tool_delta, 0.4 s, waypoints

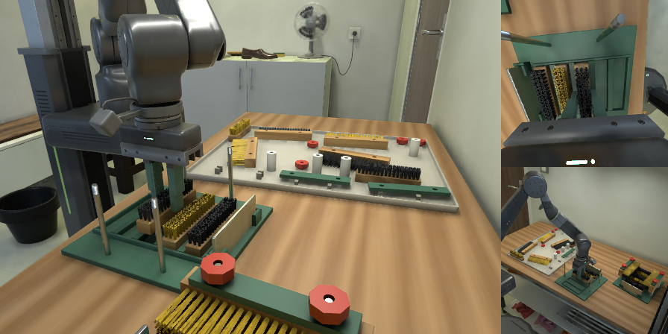R -129 248 469, 0 100 0, -91 0 41, 23. Base. Camera 301, 0 38 92, 100 1 0

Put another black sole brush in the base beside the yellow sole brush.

R499499517500500500492
